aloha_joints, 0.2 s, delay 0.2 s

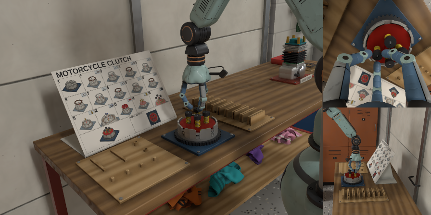R joints 2 26 111 0 37 -101, 453 -19 950, 0 0 -100, -16 99 0, 25, tips 0 -21 147, 18 10 147, -18 10 147. Torso joints 306. Base. Camera -214 694 1334, 72 -59 -37, -65 -75 -6
[0.039, 0.450, 1.944, 0.000, 0.647, -1.766, 0.18, 0.000, -0.021, 0.147, 0.018, 0.010, 0.147, -0.018, 0.010, 0.147, 0.306, 0.000, 0.000, 0.000]

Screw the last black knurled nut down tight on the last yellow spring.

[0.040, 0.458, 1.948, 0.005, 0.634, -2.738, 0.18, 0.000, -0.020, 0.147, 0.017, 0.010, 0.146, -0.018, 0.011, 0.147, 0.306, 0.000, 0.000, 0.000]
